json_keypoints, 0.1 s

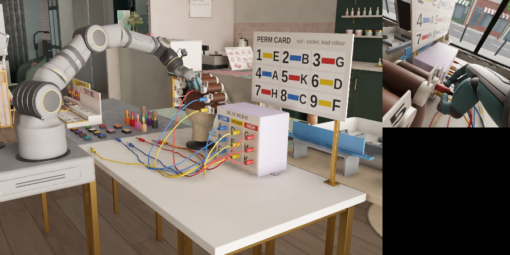R 646 69 238, 47 -1 -88, -3 -100 0, 7, tips 11 26 90, 15 52 92, 5 38 52. Base. Camera -203 -1170 486, 53 81 -25, 83 -55 0
{"arm": {"points": [589.6, 70.7, 344.0, 646.2, 82.4, 238.0, 645.3, 55.7, 238.0], "thumb": [11.5, 25.7, 89.5], "index": [14.8, 51.9, 92.4], "middle": [5.2, 38.1, 52.2]}, "base": [0.0, 0.0, 0.000]}

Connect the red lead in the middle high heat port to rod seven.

{"arm": {"points": [589.5, 70.6, 343.9, 646.2, 86.4, 237.9, 645.1, 51.7, 237.9], "thumb": [12.9, 20.0, 90.0], "index": [13.8, 57.0, 91.4], "middle": [5.2, 37.1, 58.3]}, "base": [-0.1, 0.0, 0.000]}
